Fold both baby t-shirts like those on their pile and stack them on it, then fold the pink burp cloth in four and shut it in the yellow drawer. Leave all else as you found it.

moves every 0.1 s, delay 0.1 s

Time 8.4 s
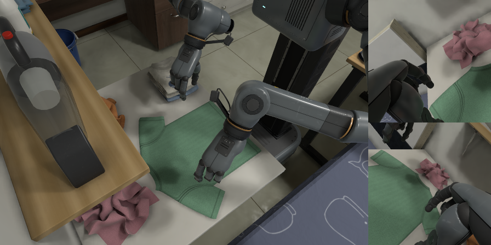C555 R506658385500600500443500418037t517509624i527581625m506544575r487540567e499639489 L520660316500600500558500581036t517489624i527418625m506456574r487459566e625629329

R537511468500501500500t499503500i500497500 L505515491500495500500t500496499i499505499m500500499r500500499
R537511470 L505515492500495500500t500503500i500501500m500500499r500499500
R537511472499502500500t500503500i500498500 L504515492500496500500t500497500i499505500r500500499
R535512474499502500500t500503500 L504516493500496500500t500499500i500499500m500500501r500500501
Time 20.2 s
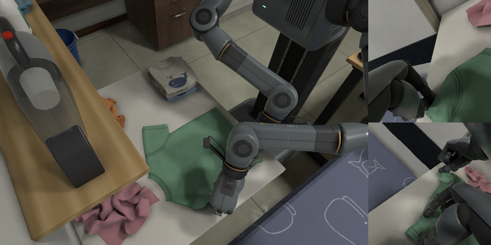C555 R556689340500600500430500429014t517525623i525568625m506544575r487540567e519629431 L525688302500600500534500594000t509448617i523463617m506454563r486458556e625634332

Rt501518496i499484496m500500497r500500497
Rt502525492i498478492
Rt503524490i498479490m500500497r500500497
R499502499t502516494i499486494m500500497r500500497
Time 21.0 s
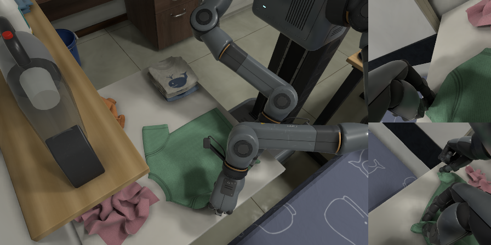C555 R555689340500600500430500429000t517540621i524555622m506544568r487540560e520629431 L525688302500600500534500594000t509448617i523463617m506454563r486458556e625634332

Rt504524489i498478488m500500497r500501498
Rt505525488i498477487m500500497
R498503500i498476487m500501498r500501499
Rt505525488r500501499
Rr500501499
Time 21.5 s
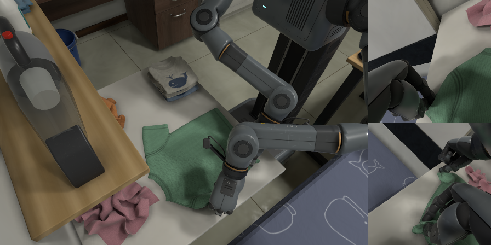C555 R555689339500600500430500429000t515541621i524554622m506545564r487541558e520629431 L525688302500600500534500594000t509448617i523463617m506454563r486458556e625634332

Rt506526488i498476487r500501499
hold
Rt507525488
Ri498476486
hold
Rt508525488i498476486
hold
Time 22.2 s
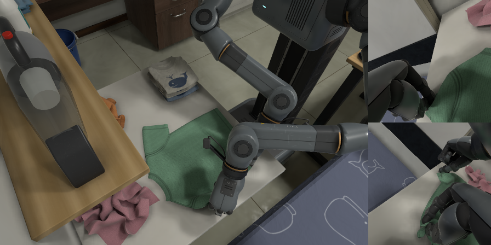C555 R555690339500600500430500429000t512544620i524552622m506545564r486542556e520629431 L525688302500600500534500594000t509448617i523463617m506454563r486458556e625634332

hold
hold
hold
hold
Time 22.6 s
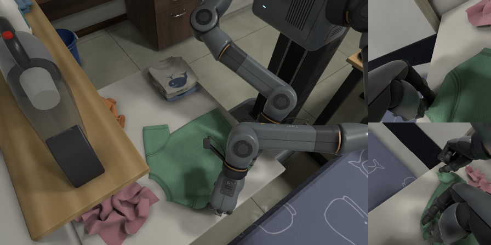C555 R555690339500600500430500429000t510546619i524550622m506545564r486542556e520629431 L525688302500600500534500594000t509448617i523463617m506454563r486458556e625634332

hold
Ri498478487
hold
hold
Ri498478487
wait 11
R500500500t510520491i498481489 L500496500500501500500t510486494i499509494
R500498501t510516494i499485492 L499493500500502500500t510490496i500505497
R501496501t509513496i499487494 L499490501500503500500t510493498i500502499
R500494501t509511497i499489495 L499489502500504500500t509495499i500501500
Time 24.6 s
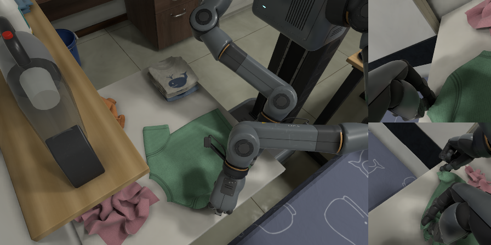C555 R555689340500600500430500429000t509546620i524550622m506545564r486542556e519629431 L525686302500600500536500593000t509448617i523462617m506454563r486458556e626634331

R500493501499500499500t509509497i499490495 L499488503500505500500t509497500i500499501
R501493501t509509497i499491496 L498487503500505500500t509498500i500498501
R501493501499500499500t509508497 L496486504500505500500i500497501
R500492501498500499500t509507498i500492497 L496486506500505500500t509499501
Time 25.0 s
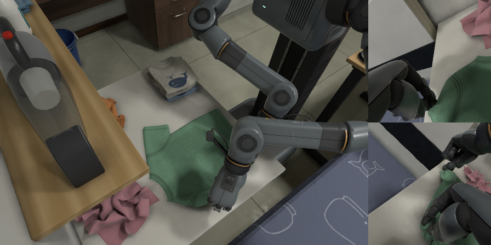C555 R555686340501600499430500429000t509546620i524550622m506545564r486542556e518628431 L524681303500600500542500591000t509448618i523462618m506454563r486458556e627632330

R500491502498500498500 L496487507500506500500i500496502
R499492503498500498500t509507498 L495487507500507500500t509500501
R498492504497500497500 L492487510500507499500
R497491505496500496500i500493497 L490487513499507498500
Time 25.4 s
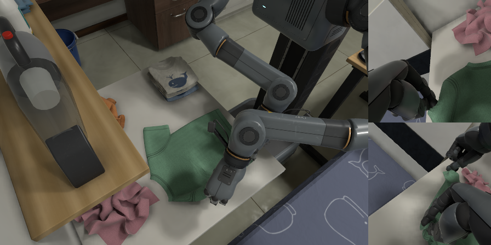C555 R555683341504600496430500429000t509545621i524549623m506545564r486542556e516628433 L522675306500600500550500586000t509448618i523462617m506454563r486458556e627630329

R495491508496500495500 L487488518498507497500
R494491511495500495500 L486488520498507497500
R493493512495500495500e484501518 L485491521498508496500
R492496511495500495500i500494497 L485494522497508496500
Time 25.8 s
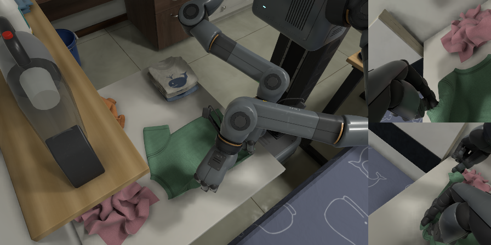C555 R553679343510599490430500429000t509545621i524549623m506545564r486542556e511629439 L517671313503600497558500581000t509448618i523462617m506454563r486458556e622629329

R492499511495500495500 L485499521497508497500i501495503e483498500
R493501512495500495500 L485502521498508497500
R493501512496500495500 L485504521498508497500
R493502511496500495500 L486506521497508498500
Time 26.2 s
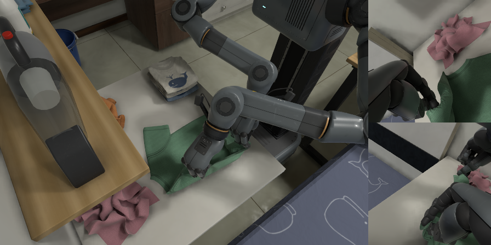C555 R550679349518597482430500429000t509545621i524549622m506545564r486542556e505631448 L510670323509599492569500573000t509448618i523462618m506454563r486458556e614629329

R493502510496500496500 L488508518497508498500
R494503509496500496500 L489508516498507498500
R496503508497500496500 L490508514498505498500
R496503507497500497500 L492508511497505498500
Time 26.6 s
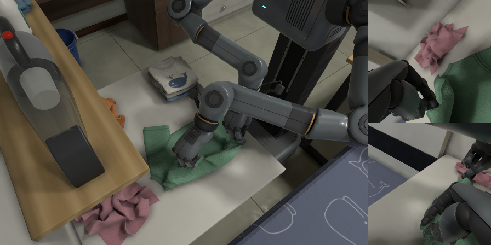C555 R548679352523594477430500429000t509545621i524549622m506545564r486542556e502633456 L505673330511599488575500566000t509448618i523462618m506454563r486458556e608630331

R497503506497500498500e496500511 L493508510498504498500
R498504505498500498500 L495509509498503499500
R498505504498499498500 L496508508498503499500
R498505504499500498500 L496509506498503499500
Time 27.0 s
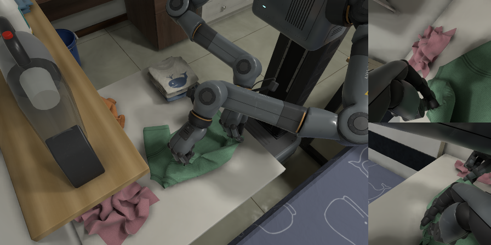C555 R546681355527592473430500429000t509545621i524549622m506545564r486542556e500634461 L502677334513598483580500561000t509449618i523462618m506454563r486458556e604632333

R498504504499500498500 L496508505498502499500
R499503503 L497507505498501499500
R500503502499500499500 L499506504499501499500
R500503501499500499500 L499505502499501499500
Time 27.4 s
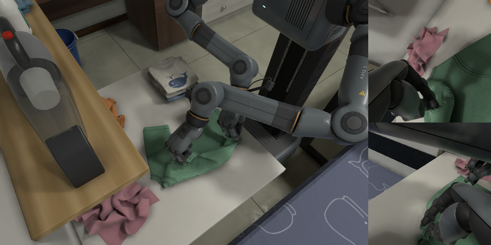C555 R546683356529591471430500429000t509545621i524549622m506545564r486542556e500635464 L501680337514597480581500559000t509449618i523462618m506454563r486458556e602633334

L499503501
hold
hold
hold
R500499500498500499500 L501497498498500499500
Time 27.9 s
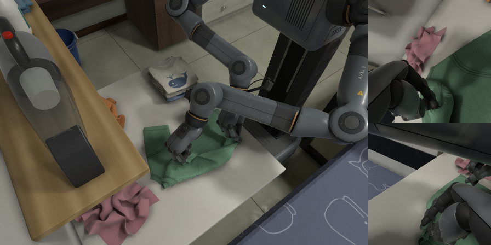C555 R545683356530591471430500429000t509545621i524549622m506545564r486542556e500636465 L500681337515597479581500558000t509449618i523462618m506454563r486458556e601633335

R501498499497500498500 L502494497496500497500
R501497499497500497500 L503492496494500496500
R501497499497500496500 L503492496494500495500
R501497498496500495500 L503491495493500494500
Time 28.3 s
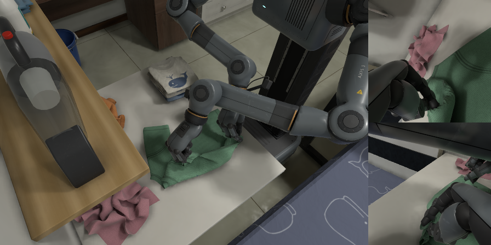C555 R546682356533588467430500429000t509545621i524549622m506545564r486542556e500637467 L502679335519594473581500558000t509449618i523462618m506454563r486458556e600632334

R501497498495500495500 L503490495492500494500
R501497498494500494500 L503490495491500494500
R502497498493500493500 L503490495490501493500e490490498
R501497498493500493500 L503491495489500493500
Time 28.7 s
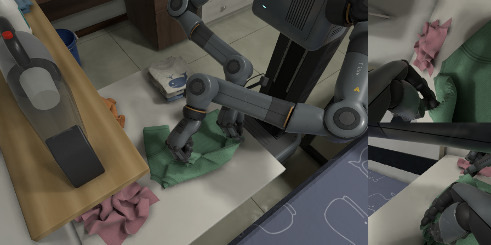C555 R547681355540583461430500429000t509545621i524549622m506545564r486542556e501639470 L503674333527588462581500558000t509449618i523462618m506454563r486458556e597630334

R501497499493500493500e503506511 L503492495489500493500
R501497499493500493500 L502494497490500492500
R501499499493500493500 L501495499491500492500
R500499499492500493500 L500496500491500493500
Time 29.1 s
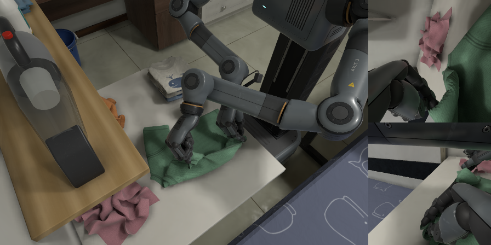C555 R547679354549573453430500429000t509545621i524549622m506545564r486542556e502642475 L505671331537578449582500558000t509449618i523462618m506454563r486458556e592627334

R500499499492500493500 L500497500491500494500
R500499499493500493500 L500497499491500494500
R500500499494500493500 L501499499492500494500
R500500500494501494500t509507498 L500499500493501495500
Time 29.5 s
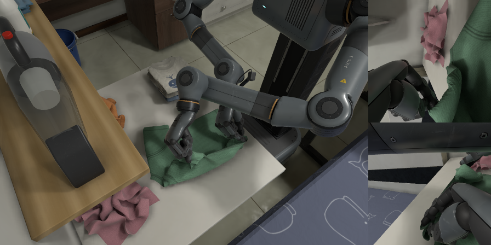C555 R548679353556563445430500429000t509545621i524549622m506545564r486542556e506647480 L505669330544567439581500558000t509448618i523462618m506454563r486458556e587626337

R500500500495501495500e508509508 L500499500494501496500
R500500500496500496500 L500500500495500497500
R500500500496500497500 L500500501496500497500
hold
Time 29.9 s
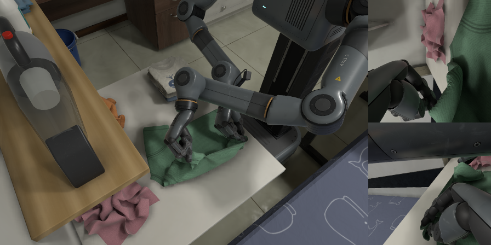C555 R548679353560555441430500429000t509545621i524549622m506545564r486542556e510651484 L505669330547559434582500558000t509448618i523462618m506454563r486458556e584625338

R500500500499500499500 L500500500
hold
hold
hold
R501500501
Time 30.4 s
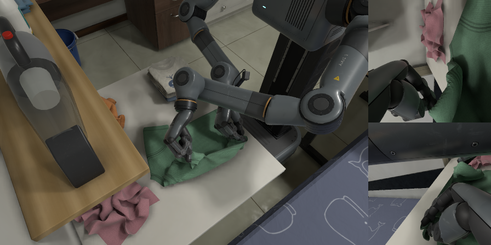C555 R548679353560553440430500429000t509545621i524549622m506545564r486542556e511652485 L505669330547557433582500558000t509448618i523462618m506454563r486458556e584625339

hold
Rt509506499i500495498
R499500501t508501501i500499500m500499503r500499503
R498500502499500499500t508493502i501506502m500498507r500499505
R498500503t508490502i501509502m500499509r500497507
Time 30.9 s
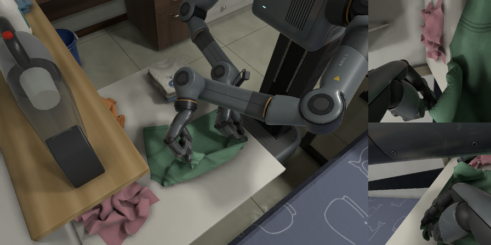C555 R548679353560553440430500429000t509545621i524549623m506545564r487542557e511652485 L505669330547557433582500558000t509448618i523462618m506454563r486458556e584625339

R498500503499500499500t508490502i501509502m500500507r500498507
R498499503499500499500t505491501i501508501m500501504r500500505
R498500503499500499500t501494500m500500502r500501503
R498500503t499496500
